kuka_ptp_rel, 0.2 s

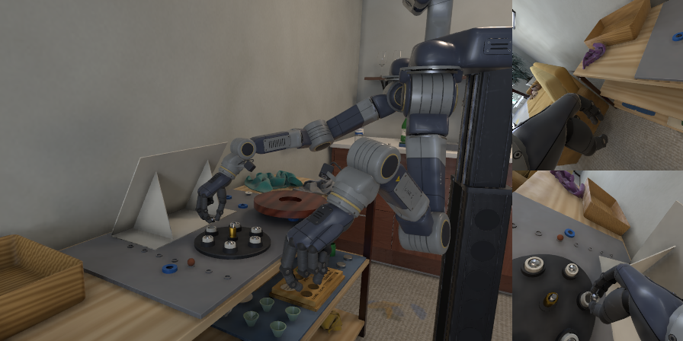R joints -5 64 -66 38 57 -46 -2, 642 86 77, -1 0 -100, 75 66 -1, 13, tips 15 33 124, 24 60 125, 6 61 125, -10 42 57, -22 42 52. L joints 87 17 -27 110 22 -90 -16, 314 525 138, 0 -1 -100, -82 -57 1, 25, tips 14 -26 125, 23 -67 126, 7 -67 126, -9 -40 66, -21 -39 59. Torso joints 651. Base. Camera 269 1132 455, 22 -96 -20, -97 -22 1

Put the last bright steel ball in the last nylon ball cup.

R: PTP_REL {A1 -1.32, A2 -0.15, A3 0.37, A4 -2.13, A5 0.37, A6 1.14, A7 -0.83}
R: GRIP(0.0)
R: SET_thumb({thumb_x 0.0, thumb_y -1.6, thumb_z 0.9})
R: SET_ring({ring_x 0.0, ring_y 1.0, ring_z -1.2})
R: SET_little({little_x -0.7, little_y 0.5, little_z -1.1})
